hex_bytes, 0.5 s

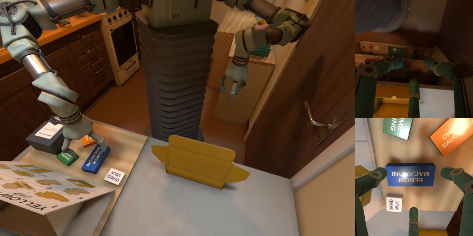R -324 543 370, 0 100 0, 67 0 74, 98, tips 0 -57 147, 49 29 147, -50 28 147. L 256 466 617, 0 100 0, 95 0 30, 41, tips 0 29 146, 24 -14 147, -25 -15 147. Base. Camera 649, 2 72 70, 100 -3 0

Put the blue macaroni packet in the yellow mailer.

7F77F38B78008008004E4800800800800800800800800800800800800800800800B4A800800800800800800800800800800800800
